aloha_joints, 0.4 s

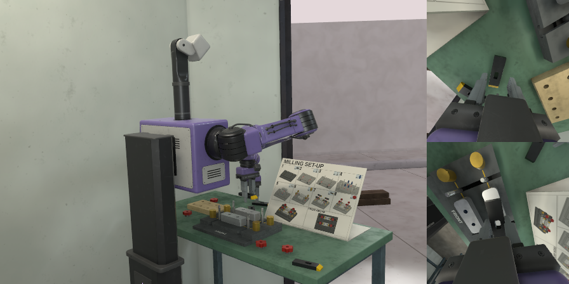R joints 103 23 67 115 -63 -82 31, 377 -24 144, 0 -1 -100, 99 -15 0, 30. L joints 84 26 73 81 -68 -83 -51, 539 107 60, -1 0 -100, -76 65 1, 46. Torso joints 825. Base. Camera -893 -1189 613, 67 73 -13, 73 -68 -4
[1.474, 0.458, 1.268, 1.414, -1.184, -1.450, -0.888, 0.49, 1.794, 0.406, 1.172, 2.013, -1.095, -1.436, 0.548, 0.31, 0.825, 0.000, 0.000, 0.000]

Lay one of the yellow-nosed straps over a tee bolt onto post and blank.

[1.428, 0.440, 1.263, 1.356, -1.229, -1.407, -0.960, 0.49, 1.716, 0.119, 1.222, 1.784, -1.080, -1.444, 0.471, 0.00, 0.826, 0.000, 0.000, 0.000]
